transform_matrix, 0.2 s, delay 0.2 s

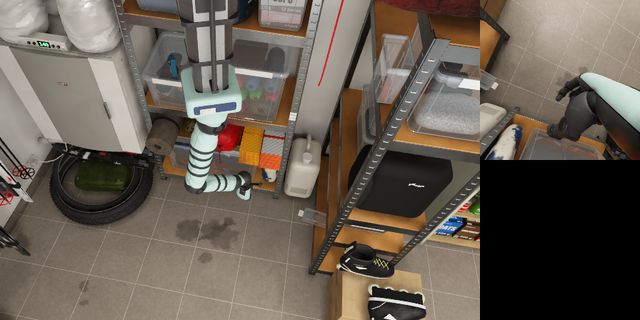R 124 -213 556, 61 -42 -67, -55 38 -74, 32, tips 15 14 125, 23 78 126, 5 43 75, -11 40 66, -27 37 60. Base. Camera -906 119 2341, 57 -14 -81, -21 -98 3
matrix: -0.572 -0.550 0.608 0.124 -0.820 0.385 -0.423 -0.213 -0.001 -0.741 -0.671 0.556; gripper: 0.032; thumb: 0.015 0.014 0.125; index: 0.023 0.078 0.126; middle: 0.005 0.043 0.075; ring: -0.011 0.040 0.066; little: -0.027 0.037 0.060
base: 0.000 0.000 0.000

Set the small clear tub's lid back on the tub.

matrix: -0.572 -0.550 0.608 0.124 -0.820 0.385 -0.423 -0.213 -0.001 -0.741 -0.671 0.518; thumb: 0.015 0.014 0.124; index: 0.023 0.079 0.125; ring: -0.011 0.040 0.067
